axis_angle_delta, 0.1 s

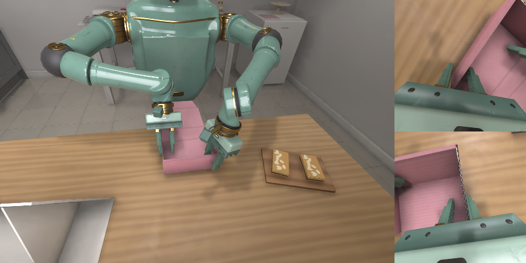R 557 -86 17, 51 -2 -86, 3 -100 4, 28. L 643 45 37, 3 -23 -97, -94 -34 5, 35. Base. Camera 996 -90 491, -72 17 -67, 19 98 5

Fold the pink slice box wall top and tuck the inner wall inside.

right position: 0.0 0.0 -0.7; rotation: -0.54 0.80 0.27 0.8; gripper: 2.8
left position: 0.1 -1.6 -0.1; rotation: -0.52 -0.20 -0.83 9.1; gripper: 3.5
base: 0.0 0.0 0.0
